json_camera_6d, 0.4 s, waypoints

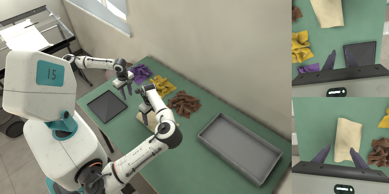R 36 130 1115, 8 65 76, 73 -55 40, 83. L -121 -9 1222, 8 64 76, -73 56 -39, 40. Base. Camera 1025, -7 -65 -76
{"right": {"position": [0.036, 0.130, 1.115], "rotation": [-0.678, -0.523, 0.517, 0.731, -0.554, 0.399], "gripper": 0.083}, "left": {"position": [-0.121, -0.009, 1.222], "rotation": [0.678, 0.526, -0.513, -0.731, 0.558, -0.393], "gripper": 0.040}, "base": [0.000, 0.000, 0.000]}

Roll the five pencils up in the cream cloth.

{"right": {"position": [0.035, 0.130, 1.115], "rotation": [-0.678, -0.523, 0.517, 0.731, -0.554, 0.399], "gripper": 0.086}, "left": {"position": [-0.122, -0.009, 1.222], "rotation": [0.678, 0.527, -0.513, -0.732, 0.555, -0.396], "gripper": 0.040}, "base": [0.000, 0.000, 0.000]}
